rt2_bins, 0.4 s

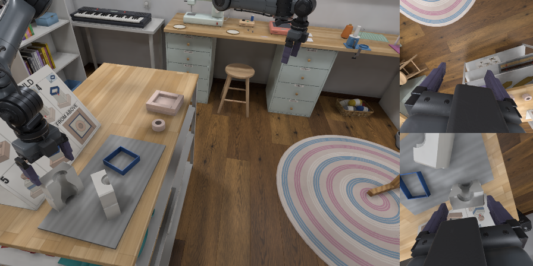R 326 -688 992, 0 0 -100, 18 -98 0, 94. L 577 290 1091, 0 0 -100, 0 -100 0, 94. Base. Camera 902 -793 1526, -45 61 -66, 78 63 5

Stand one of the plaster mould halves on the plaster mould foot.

0 128 128 120 128 128 128 0 128 128 128 128 128 128 0 128 128 128
